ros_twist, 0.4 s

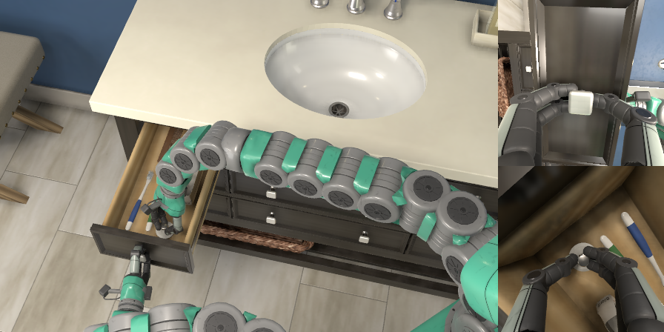R 732 199 40, -1 27 -96, 99 15 3, 8, tips 0 -12 144, 12 11 146, -12 15 146. L 700 280 51, 80 -59 -7, 6 -4 100, 9, tips 0 16 128, 12 -12 132, -12 -9 129. Camera -120 448 1595, 48 -28 -83, -54 -84 -2

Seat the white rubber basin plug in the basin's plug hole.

right_twist: {linear: {x: 0.000, y: -0.027, z: 0.149}, angular: {x: 0.00, y: 0.00, z: -0.04}}
right_gripper: {position: 0.000}
right_thumb: {thumb_x: 0.000, thumb_y: 0.000, thumb_z: 0.000}
right_index: {index_x: 0.000, index_y: 0.000, index_z: 0.000}
right_middle: {middle_x: 0.000, middle_y: 0.000, middle_z: 0.000}
left_twist: {linear: {x: 0.000, y: 0.000, z: 0.000}, angular: {x: 0.00, y: 0.00, z: 0.00}}
left_gripper: {position: 0.000}
left_thumb: {thumb_x: 0.000, thumb_y: 0.000, thumb_z: 0.000}
left_index: {index_x: 0.000, index_y: 0.000, index_z: 0.000}
left_middle: {middle_x: 0.000, middle_y: 0.000, middle_z: 0.000}
